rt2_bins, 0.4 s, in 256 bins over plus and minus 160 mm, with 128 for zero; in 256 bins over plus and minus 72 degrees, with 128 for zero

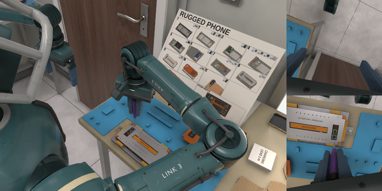R 392 -36 944, 0 0 -100, -38 92 0, 14. L 305 231 982, 0 1 -100, -18 98 1, 110. Base. Camera 15 -400 1495, 55 49 -68, 68 -73 3

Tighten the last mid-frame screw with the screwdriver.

0 128 128 126 128 128 119 255 128 128 128 128 128 128 0 128 128 128
